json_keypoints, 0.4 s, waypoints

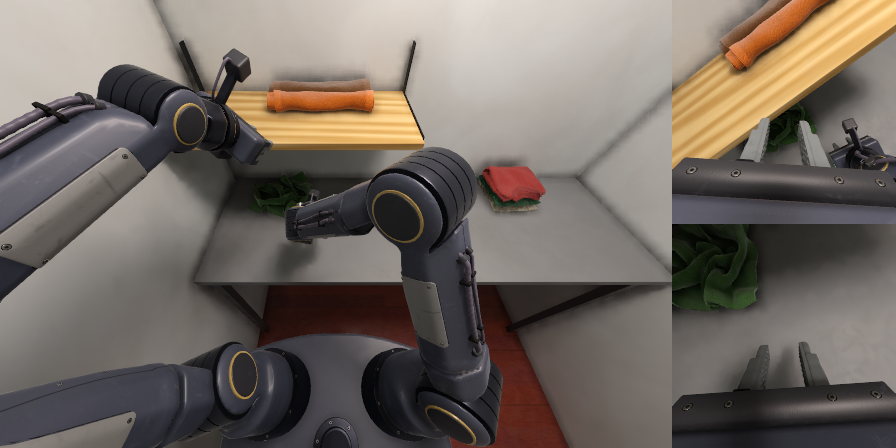R 481 76 881, 55 -2 -83, -13 -99 -6, 34. L 459 156 1220, 78 -14 -61, -48 -76 -44, 33. Base. Head 0 52. Camera 47 1 1468, 61 0 -79, 0 -100 0
{"right": {"points": [414.8, 78.3, 980.8, 484.5, 102.3, 882.3, 477.2, 48.8, 879.1]}, "left": {"points": [364.7, 172.4, 1292.3, 446.0, 135.8, 1207.7, 471.3, 176.0, 1231.3]}, "base": [0.0, 0.0, 0.000], "head": [0.000, 0.908]}

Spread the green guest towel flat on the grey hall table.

{"right": {"points": [531.3, 123.3, 944.9, 599.1, 139.4, 843.6, 589.7, 86.2, 843.2]}, "left": {"points": [364.1, 172.6, 1291.0, 445.4, 136.0, 1206.4, 470.7, 176.3, 1229.9]}, "head": [0.002, 0.906]}
